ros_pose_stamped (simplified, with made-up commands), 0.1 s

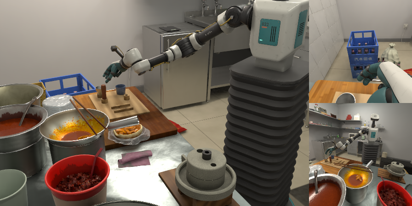R 381 -743 140, 52 -37 -77, -58 -81 0, 66, tips 15 6 124, 24 88 125, 6 88 125, -10 40 66, -22 39 60. Base. Camera 1405 527 719, -68 -61 -41, -67 75 -1
pose: {position: {x: 0.3810, y: -0.7435, z: 0.1398}, orientation: {x: 0.895, y: -0.288, z: 0.325, w: 0.103}}
gripper: {position: 0.0662}
thumb: {thumb_x: 0.0149, thumb_y: 0.0064, thumb_z: 0.1240}
index: {index_x: 0.0242, index_y: 0.0876, index_z: 0.1255}
middle: {middle_x: 0.0064, middle_y: 0.0875, middle_z: 0.1252}
ring: {ring_x: -0.0098, ring_y: 0.0402, ring_z: 0.0664}
little: {little_x: -0.0215, little_y: 0.0393, little_z: 0.0599}
base: {forward: 0.0000, left: 0.0000, turn_left: 0.000}

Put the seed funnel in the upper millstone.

pose: {position: {x: 0.3840, y: -0.7458, z: 0.1362}, orientation: {x: 0.895, y: -0.288, z: 0.326, w: 0.103}}
gripper: {position: 0.0654}
thumb: {thumb_x: 0.0150, thumb_y: 0.0083, thumb_z: 0.1239}
index: {index_x: 0.0235, index_y: 0.0875, index_z: 0.1255}
middle: {middle_x: 0.0064, middle_y: 0.0875, middle_z: 0.1249}
ring: {ring_x: -0.0097, ring_y: 0.0403, ring_z: 0.0657}
little: {little_x: -0.0213, little_y: 0.0394, little_z: 0.0600}
